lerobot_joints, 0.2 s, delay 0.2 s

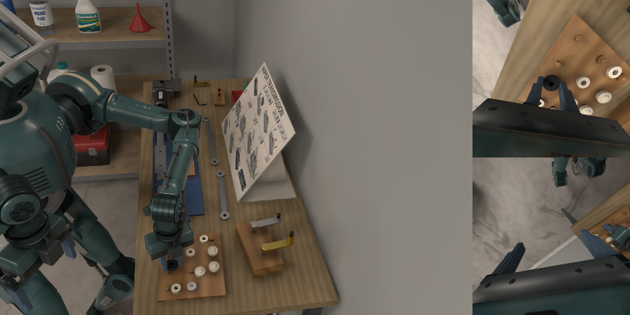R joints 115 63 -82 119 -64 110 -118, 339 -261 257, -1 0 -100, 0 100 0, 110. L joints 85 11 -90 87 85 -89 35, 450 -15 37, -1 0 -100, 64 76 0, 30. Torso joints 369. Base. Camera 795 -545 928, -25 72 -65, 93 36 4
{"right_j1.pos": 115.1, "right_j2.pos": 63.1, "right_j3.pos": -82.0, "right_j4.pos": 119.2, "right_j5.pos": -63.8, "right_j6.pos": 110.5, "right_j7.pos": -118.2, "right_grip.pos": 100, "left_j1.pos": 84.8, "left_j2.pos": 11.3, "left_j3.pos": -90.4, "left_j4.pos": 86.7, "left_j5.pos": 85.3, "left_j6.pos": -88.5, "left_j7.pos": 35.3, "left_grip.pos": 28, "t1.pos": 369.3, "forward.pos": 0.0, "left.pos": 0.0, "turn_left.pos": 0.0}

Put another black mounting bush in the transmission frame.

{"right_j1.pos": 115.1, "right_j2.pos": 63.0, "right_j3.pos": -82.0, "right_j4.pos": 119.2, "right_j5.pos": -63.8, "right_j6.pos": 110.5, "right_j7.pos": -118.2, "right_grip.pos": 100, "left_j1.pos": 87.6, "left_j2.pos": 15.4, "left_j3.pos": -87.4, "left_j4.pos": 92.7, "left_j5.pos": 88.4, "left_j6.pos": -92.6, "left_j7.pos": 44.6, "left_grip.pos": 1, "t1.pos": 369.3, "forward.pos": -0.1, "left.pos": -0.1, "turn_left.pos": 0.0}
